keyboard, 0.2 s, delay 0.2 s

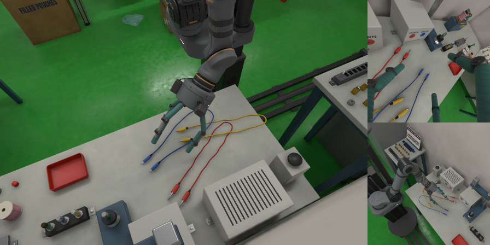R -76 650 329, -53 67 -52, -48 -74 -47, 128. Base. Camera 815, -3 86 52, 100 4 0

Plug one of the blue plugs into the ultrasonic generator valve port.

> a9 f29 s6 q1 x44
